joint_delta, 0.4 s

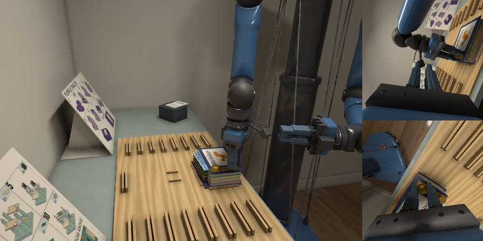R joints -16 6 101 0 -106 110, 454 -111 84, 0 0 -100, 100 -7 0, 24. L joints 1 -14 102 93 -67 4, 439 18 210, 41 -91 4, -10 -8 -99, 16. Torso joints 747. Base. Camera 1136 71 489, -82 -45 -36, -49 87 1

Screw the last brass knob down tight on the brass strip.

R501501498501499879476 L500500499500500500500 B500500500
